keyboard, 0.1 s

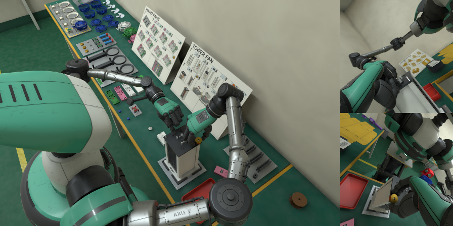R 74 736 448, 0 100 2, -95 1 -32, 28, tips 15 25 125, 24 68 125, 6 68 125, -10 40 66, -22 39 59. L -11 744 492, 39 71 -59, -37 71 60, 0, tips 21 -44 80, 17 -48 124, 6 -43 75, -10 -40 66, -22 -39 60. Base. Camera 985, -3 79 61, 100 4 0

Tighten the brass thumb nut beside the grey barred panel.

R> r1 e1 x4
